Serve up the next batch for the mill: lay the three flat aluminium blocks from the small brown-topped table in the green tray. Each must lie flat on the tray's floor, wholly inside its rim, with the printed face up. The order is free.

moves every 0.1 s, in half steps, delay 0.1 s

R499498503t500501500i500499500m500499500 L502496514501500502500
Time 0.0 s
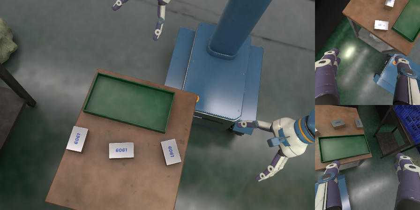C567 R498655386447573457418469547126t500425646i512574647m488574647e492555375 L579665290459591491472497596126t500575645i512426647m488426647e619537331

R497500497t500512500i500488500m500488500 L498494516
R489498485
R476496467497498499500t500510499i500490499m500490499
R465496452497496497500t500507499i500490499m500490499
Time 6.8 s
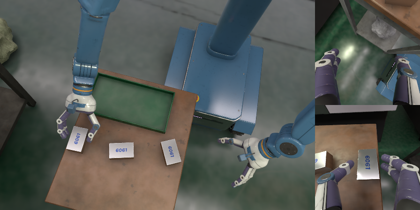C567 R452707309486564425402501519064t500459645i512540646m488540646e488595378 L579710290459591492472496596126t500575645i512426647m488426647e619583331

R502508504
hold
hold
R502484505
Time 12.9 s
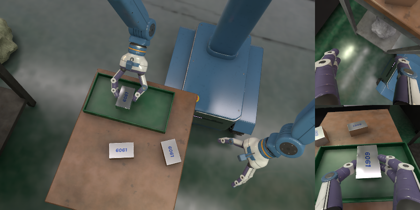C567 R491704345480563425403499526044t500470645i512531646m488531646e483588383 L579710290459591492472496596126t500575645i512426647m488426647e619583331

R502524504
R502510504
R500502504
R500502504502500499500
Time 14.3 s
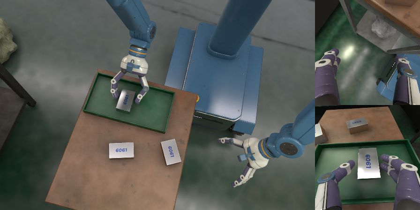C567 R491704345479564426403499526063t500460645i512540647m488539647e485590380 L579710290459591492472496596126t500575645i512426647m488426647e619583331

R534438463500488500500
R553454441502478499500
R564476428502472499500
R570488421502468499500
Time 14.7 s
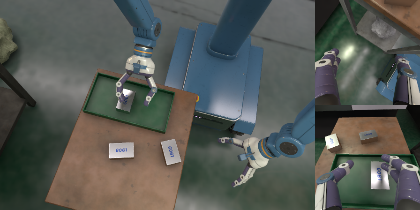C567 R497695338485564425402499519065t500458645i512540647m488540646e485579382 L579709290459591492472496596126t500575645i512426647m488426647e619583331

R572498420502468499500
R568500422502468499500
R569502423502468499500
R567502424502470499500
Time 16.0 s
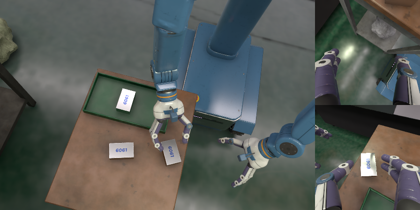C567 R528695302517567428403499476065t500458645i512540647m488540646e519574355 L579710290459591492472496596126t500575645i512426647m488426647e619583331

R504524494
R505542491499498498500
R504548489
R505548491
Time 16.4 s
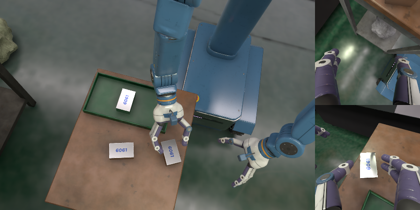C567 R529698301517567428403499476065t500458645i512540647m488540646e520579354 L579710290459591492472496596126t500575645i512426647m488426647e619583331

R504538494
R503528497
R502520499
hold
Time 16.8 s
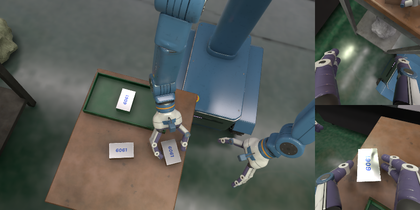C567 R529708299519567428403500475065t500458645i512540647m488540646e522588353 L579710290459591492472496596126t500575645i512426647m488426647e619583331

R502502504
hold
hold
Rt500506500i500494500m500494500
Rt500512500i500488500m500488500
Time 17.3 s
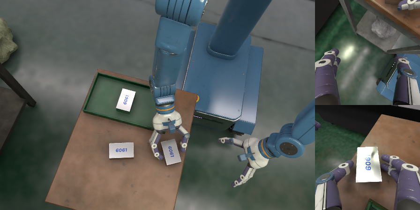C567 R529710298518567428403500475065t500459645i512540647m488540646e522590353 L579710290459591492472496596126t500575645i512426647m488426647e619583331

Rt500512500i500488500m500488500
Rt500504500i500497500m500497500
Rt500507499i500495499m500495499
Rt500519494i500486496m500486496
Rt500530489i500477493m500477493
Ri500477493m500477493
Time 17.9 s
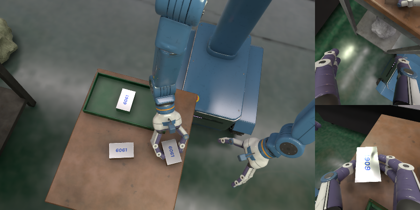C567 R529710298518567428403500475045t500469645i512531646m488531646e523590353 L579710290459591492472496596126t500575645i512426647m488426647e619583331

R502494504t500531488i500474493m500474493
R502482504
R502466504t500531488
R497444512500502500500i500475492
R492432530500506500500
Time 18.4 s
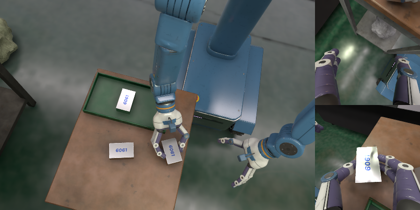C567 R529706299518567428403500476044t500470645i512530646m488530646e522587353 L579710290459591492472496596126t500575645i512426647m488426647e619583331

R483436556497518499500
R476452579497530499500
R471476592500536500500
R469490593500536500500
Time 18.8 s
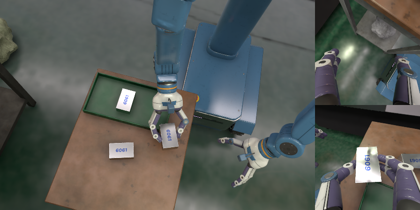C567 R526696308510566426401500487044t500470645i512530646m488530646e518575355 L579710290459591492472496596126t500575645i512426647m488426647e619583331

R469498597500536500500
R469502597500536500500
R470506590500532500500
R473512578498526501500
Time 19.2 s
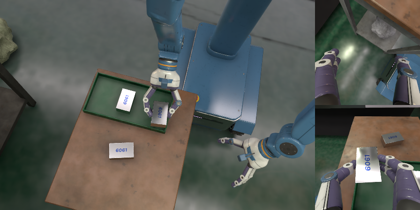C567 R518695329489567426401500515044t500470645i512530646m488530647e513577358 L579710290459591492472496596126t500575645i512426647m488426647e619583331

R481516556498516501500
R489518535500506500500
R495510518
hold
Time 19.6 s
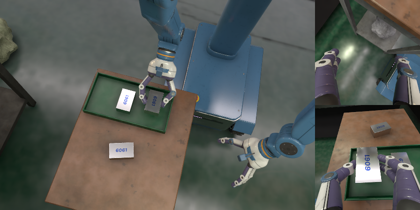C567 R515698338482566427403501525044t500470645i512530646m488530647e509584359 L579710290459591492472496596126t500575645i512426647m488426647e619583331

hold
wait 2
R501514502
R501530502
R502542504
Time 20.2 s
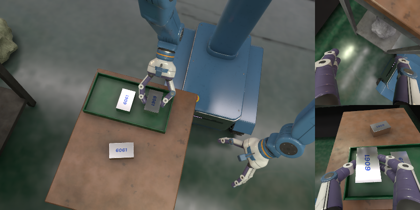C567 R514699339482566428403500525044t500470645i512530646m488530647e509586360 L579710290459591492472496596126t500575645i512426647m488426647e619583331

R502542504500502500500
R502534504
R501518502
hold
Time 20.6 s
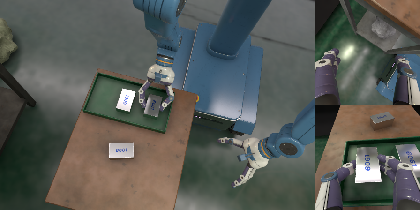C567 R514708339481567428403500525044t500470645i512530646m488530647e513594358 L579710290459591492472496596126t500575645i512426647m488426647e619583331

R500502504
hold
hold
Rt500516496i500487497m500487497
R500500504t500501500i500500501m500500501
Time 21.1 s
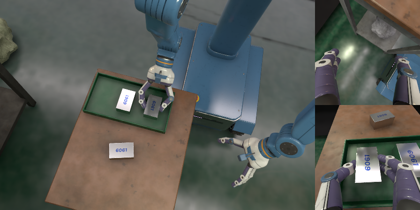C567 R514709339481566428403500525044t500469645i512530646m488530647e513595358 L579710290459591492472496596126t500575645i512426647m488426647e619583331

R502498504t500498500i500502500m500502500
R501494502t500496500i500504500m500504500
R501482502t500492500i500509500m500509500
R499466503t500491500i500509499m500509499
R496448495500502500500t500494501i500506500m500506500
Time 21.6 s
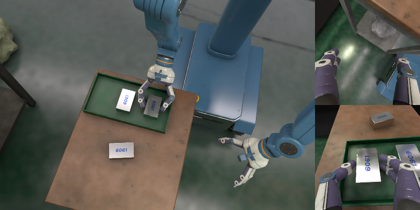C567 R514707339481567428403500525057t500463645i512537647m488537647e513593358 L579710290459591492472496596126t500575645i512426647m488426647e619583331

R492438486500506500500i500502500m500502500
R487446475498518501500
R484462468498530501500
R485478465498536501500
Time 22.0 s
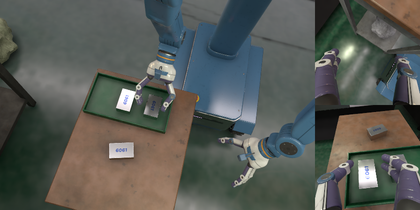C567 R512696335475566429406500533065t500458646i512540647m488540647e512582358 L579710290459591492472496596126t500575645i512426647m488426647e619583331

R484486463499538503500
R485492465501540502500
R485494465500540500500
R484494463498538501500
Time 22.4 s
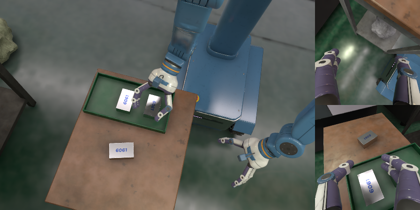C567 R508694328459566437416500554065t500458646i512540647m488540647e529576352 L579710290459591492472496596126t500575645i512426647m488426647e619583331

R484496463499538503500
R484498463501538502500
R486500464501538502500
R484500463500540500500
